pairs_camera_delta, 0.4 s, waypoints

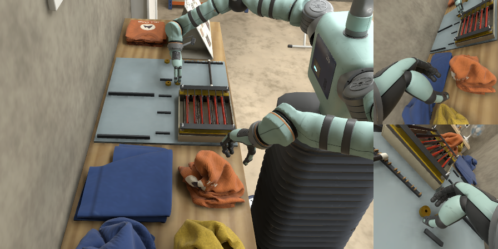R -40 -203 1576, -5 75 66, 1 66 -75, 33, tips 13 16 104, 20 62 106, 5 62 105. L 131 83 939, -5 75 66, 77 45 -46, 35, tips 13 -15 105, 20 -62 106, 5 -63 106. Base. Camera 927, 5 -75 -66

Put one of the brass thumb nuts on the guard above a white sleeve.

R: position x=+2 y=+14 z=+13 rotation rx=+0.3 ry=-0.1 rz=+0.2 thumb thumb_x=+0 thumb_y=+0 thumb_z=+0 index index_x=+0 index_y=+0 index_z=+0 middle middle_x=+0 middle_y=+0 middle_z=+0 | L: position x=+0 y=+0 z=+0 grip=+1 thumb thumb_x=+0 thumb_y=+0 thumb_z=+0 index index_x=+0 index_y=+0 index_z=+0 | base forward=+0 left=+0 turn_left=+0.0
